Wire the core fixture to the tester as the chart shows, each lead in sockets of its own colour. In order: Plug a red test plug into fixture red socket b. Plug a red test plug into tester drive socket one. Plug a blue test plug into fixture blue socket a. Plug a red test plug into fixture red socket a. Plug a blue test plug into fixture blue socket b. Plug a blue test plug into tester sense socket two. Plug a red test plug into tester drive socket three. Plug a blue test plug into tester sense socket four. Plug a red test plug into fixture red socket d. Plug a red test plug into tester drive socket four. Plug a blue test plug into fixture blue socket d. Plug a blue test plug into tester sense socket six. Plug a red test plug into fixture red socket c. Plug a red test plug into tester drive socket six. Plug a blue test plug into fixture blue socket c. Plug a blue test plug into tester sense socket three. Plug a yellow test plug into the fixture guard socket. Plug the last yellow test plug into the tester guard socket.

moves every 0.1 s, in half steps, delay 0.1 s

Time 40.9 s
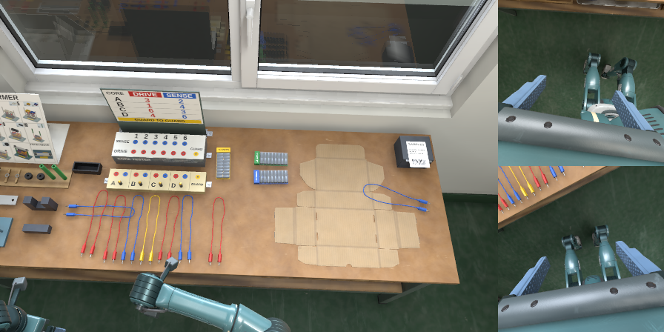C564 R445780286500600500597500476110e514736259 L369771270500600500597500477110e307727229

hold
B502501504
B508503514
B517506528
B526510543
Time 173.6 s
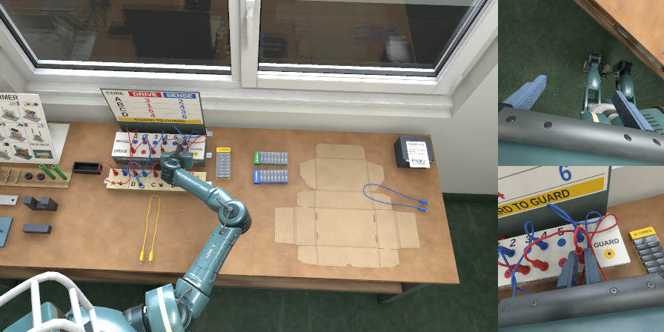C564 R441834433504567574600500495013e492775344 L322771277500600500595500533110e291727210

hold
hold
R501522499496500499500
R504536496493500499500
R506544497492500500500
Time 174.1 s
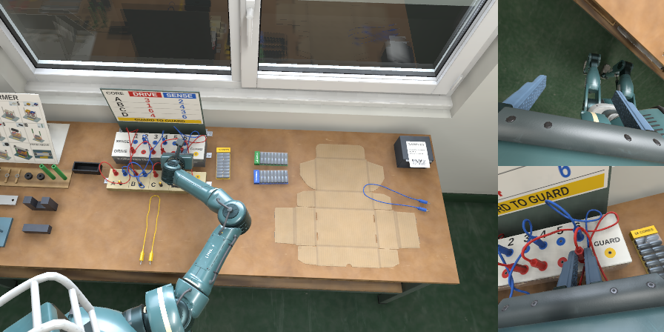C564 R441835433504567574600500495013e492775345 L322771277500600500595500533110e291727210

R507550496490502499500
R507548496
R507540496
R504526496493500499500
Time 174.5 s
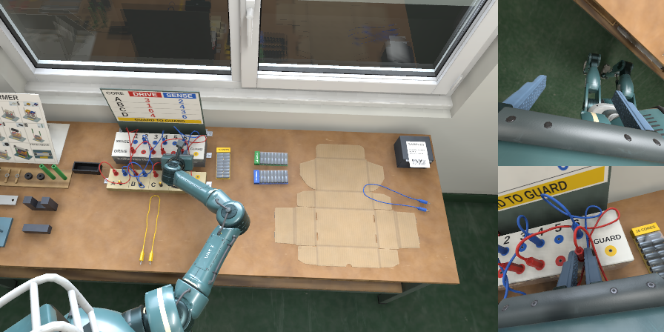C564 R441837433505567574600500494013e491776345 L322771277500600501595500533110e291727210

R501512499497500500500
R501504499
R500500500500500500500
R500500500500500500500
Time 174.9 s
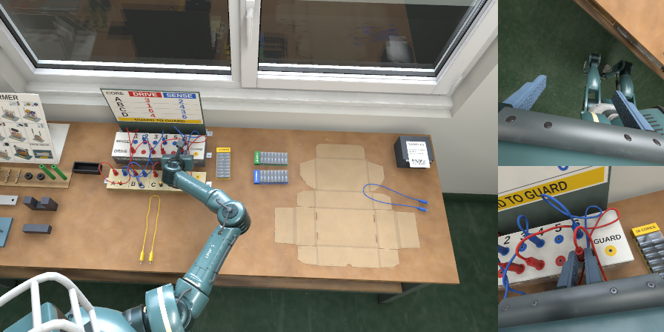C564 R441837433504567574600500494013e492776345 L322771278500600500595500533110e291727210

hold
hold
R500500500500500500510
hold
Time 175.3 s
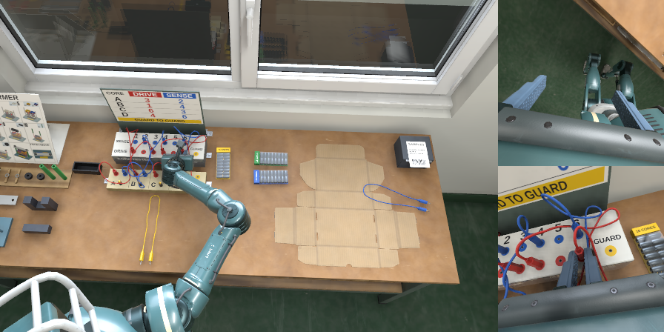C564 R441837433504567574600500494013e492776345 L322771277500600500595500533110e291727210

hold
hold
R500490489
R499470466
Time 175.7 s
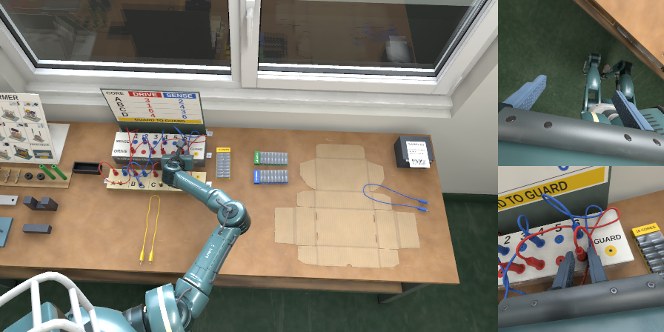C564 R441836433504567574600500494023e492776344 L322771278500600500595500533110e291727210

R497450445499504501500
R498440435499510504500e532470478
R498446441496522510500
R502462455493540519500
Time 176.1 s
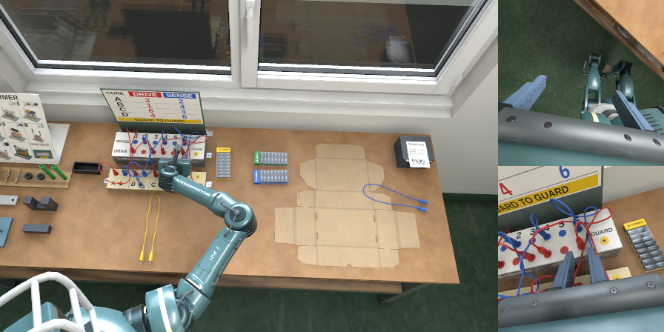C564 R441828423506567574600501491023e497772341 L322771277500600500595500533110e291727210

R503476467492552523500
R503480470491554524500
R505478469491554524500
R508478469492556526500
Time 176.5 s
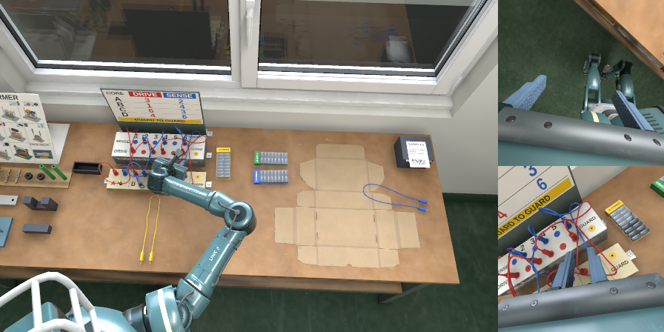C564 R441821415518573566590514459023e496770342 L322771278500600500595500533110e291727210

R513482471494554524500
R518484473492554523500
R523484475491554524500
R528486477492554526500
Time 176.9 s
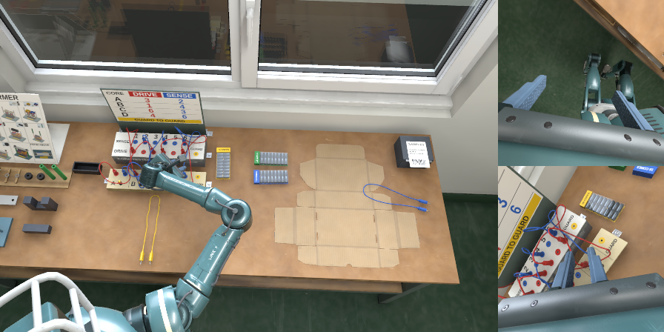C564 R444817408529580553563525427023e494769343 L322771278500600500595500533110e291727210

R532490481492554526500
R532492484491554524500
R534492485491554524500
R534494488492554523500e514496491
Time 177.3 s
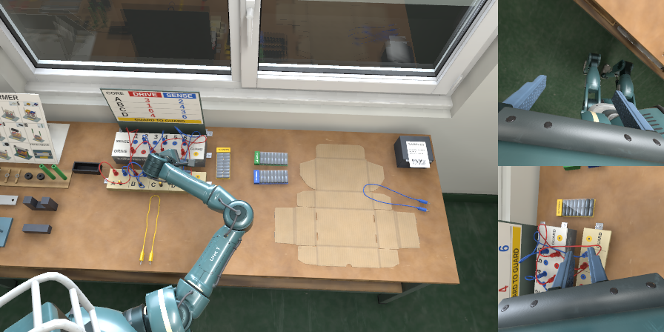C564 R451814404530589533519528406023e496769342 L322771278500600500595500533110e291727210

R534496491494554524500e515496490
R531496491494554524500
R532496489491554524500
R532494492491554524500
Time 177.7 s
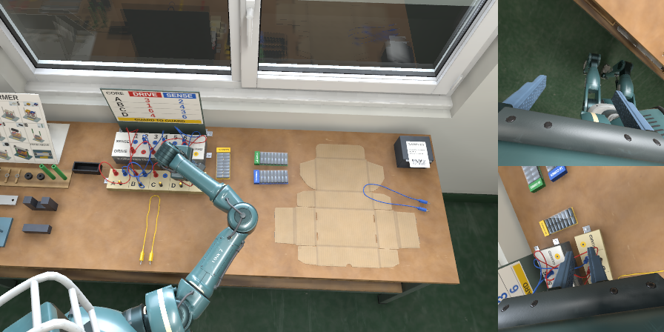C564 R458813401524596517476523406023e499769340 L322771278500600500595500533110e291727210

R532498495492554526500
R531498496494554524500
R530498498492552523500
R530498498492554523500
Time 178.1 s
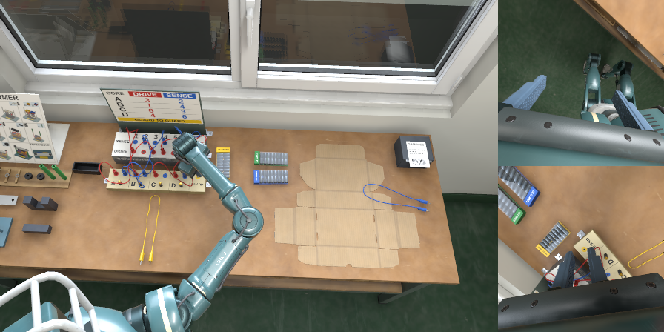C564 R464812400512599506442512419023e502769338 L322771278500600500595500533110e291727210

R530500501500554517500
R533498506511554503500
R531498508517554491500
R530500509519554488500
